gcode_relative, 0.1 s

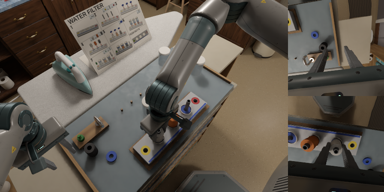R 461 84 91, 0 0 -100, 0 100 0, 41. L 600 377 176, 0 0 -100, 0 100 0, 58. Base. Camera 304 285 738, 41 -37 -83, -70 -71 -3

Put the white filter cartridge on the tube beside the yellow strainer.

T1 G91 G1 X0.0 Y0.0 Z0.0 A0.0 B0.0 C0.0 S51.7
